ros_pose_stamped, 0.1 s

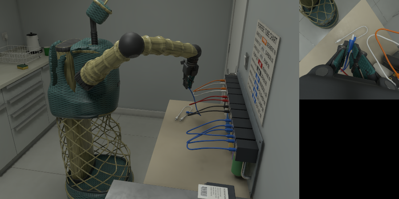R 670 -85 1074, -11 22 -97, 88 48 1, 13. Base. Camera 673 -1686 1688, -14 90 -41, 99 15 0
pose: {position: {x: 0.6699, y: -0.0853, z: 1.0741}, orientation: {x: -0.507, y: -0.853, z: -0.066, w: 0.103}}
gripper: {position: 0.0131}
base: {forward: 0.0000, left: 0.0000, turn_left: 0.000}

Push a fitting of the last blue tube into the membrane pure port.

pose: {position: {x: 0.6701, y: -0.1029, z: 1.1208}, orientation: {x: -0.642, y: -0.758, z: -0.078, w: 0.087}}
gripper: {position: 0.0003}
